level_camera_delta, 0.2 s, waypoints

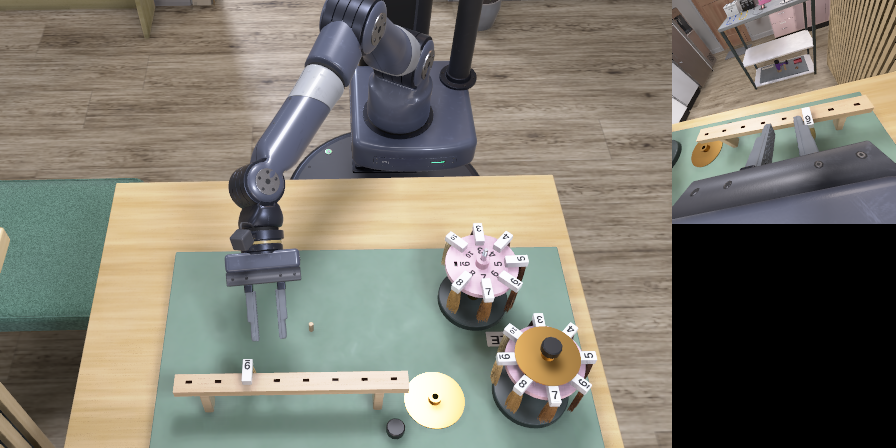R -101 995 543, 9 53 -84, -99 0 -10, 30. Base. Camera 1144, 0 80 60, 100 0 0

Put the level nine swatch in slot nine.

R464514478500510500500 B500500500
